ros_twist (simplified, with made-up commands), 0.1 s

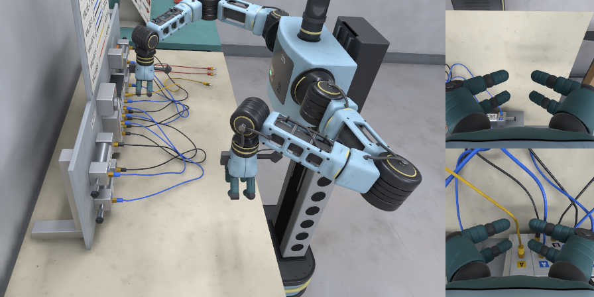R 536 -187 98, 5 0 -100, 1 100 0, 24, tips 19 -20 109, 19 20 109, -19 20 109, -19 -20 110. L 295 374 191, 0 0 -100, 1 100 0, 28, tips 19 22 109, 19 -22 109, -19 -22 109, -19 22 109. Base. Camera 475 963 842, -17 -74 -65, -99 13 11

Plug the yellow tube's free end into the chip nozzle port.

right_twist: {linear: {x: -0.228, y: -0.056, z: 0.060}, angular: {x: -0.04, y: 0.14, z: -0.13}}
right_gripper: {position: 0.036}
right_thumb: {thumb_x: 0.000, thumb_y: 0.000, thumb_z: 0.000}
right_index: {index_x: 0.000, index_y: 0.000, index_z: 0.000}
right_middle: {middle_x: 0.000, middle_y: -0.011, middle_z: -0.008}
right_ring: {ring_x: 0.000, ring_y: 0.013, ring_z: -0.001}
left_twist: {linear: {x: 0.000, y: 0.000, z: 0.000}, angular: {x: 0.00, y: 0.00, z: 0.00}}
left_gripper: {position: 0.028}
left_thumb: {thumb_x: 0.000, thumb_y: 0.000, thumb_z: 0.000}
left_index: {index_x: 0.000, index_y: 0.000, index_z: 0.000}
left_middle: {middle_x: 0.000, middle_y: 0.000, middle_z: 0.000}
left_ring: {ring_x: 0.000, ring_y: 0.000, ring_z: 0.000}
cmd_vel: {linear: {x: 0.000, y: 0.000}, angular: {z: 0.00}}
